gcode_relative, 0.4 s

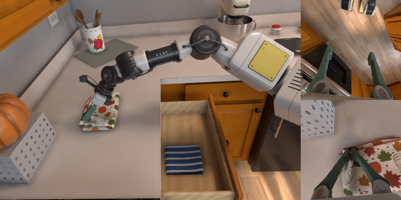R 658 -917 953, 48 -40 -78, -71 -70 -8, 4. L 434 -19 903, 0 0 -100, 0 100 0, 124. Camera 895 -177 1561, -50 -61 -61, -73 68 -8

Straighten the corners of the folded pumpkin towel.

T1 G91 G1 X0.7 Y1.3 Z0.3 A0.0 B0.0 C0.0 S0.0
